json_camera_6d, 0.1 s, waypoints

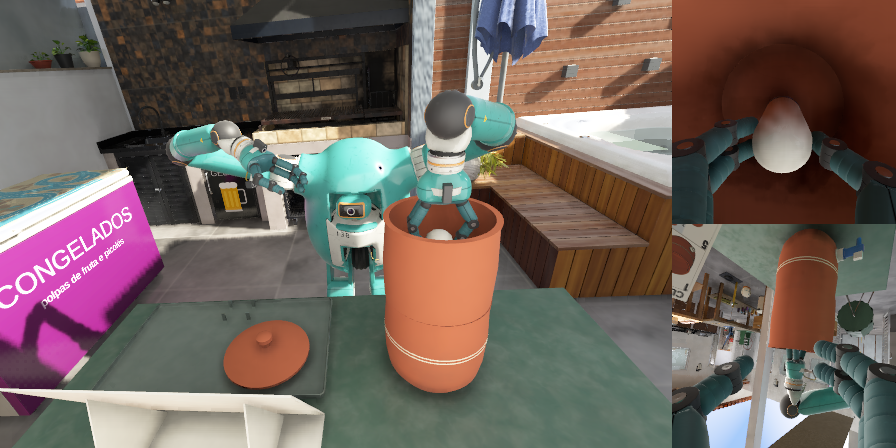R -103 -85 741, 73 58 -35, 58 -26 78, 55, tips 0 -37 145, 12 35 147, -12 35 147. L 197 35 625, 9 88 47, 99 -2 -15, 44, tips 0 31 145, 12 -31 147, -12 -30 146. Base. Camera 639, -8 -89 -44
{"right": {"position": [-0.103, -0.085, 0.741], "rotation": [-0.361, 0.772, 0.523, 0.578, -0.255, 0.775], "gripper": 0.055, "thumb": [0.000, -0.037, 0.145], "index": [0.012, 0.035, 0.147], "middle": [-0.012, 0.035, 0.147]}, "left": {"position": [0.197, 0.035, 0.625], "rotation": [0.127, -0.481, 0.867, 0.988, -0.017, -0.153], "gripper": 0.044, "thumb": [0.000, 0.031, 0.145], "index": [0.012, -0.031, 0.147], "middle": [-0.012, -0.030, 0.146]}, "base": [0.000, 0.000, 0.000]}

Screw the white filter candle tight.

{"right": {"position": [-0.103, -0.085, 0.742], "rotation": [-0.364, 0.764, 0.532, 0.583, -0.259, 0.771], "gripper": 0.056, "thumb": [0.000, -0.037, 0.145], "index": [0.012, 0.035, 0.147], "middle": [-0.012, 0.036, 0.147]}, "left": {"position": [0.196, 0.035, 0.625], "rotation": [0.861, -0.308, 0.405, 0.499, 0.358, -0.789], "gripper": 0.030, "thumb": [0.000, 0.020, 0.143], "index": [0.012, -0.021, 0.145], "middle": [-0.012, -0.022, 0.145]}, "base": [0.000, 0.000, 0.000]}
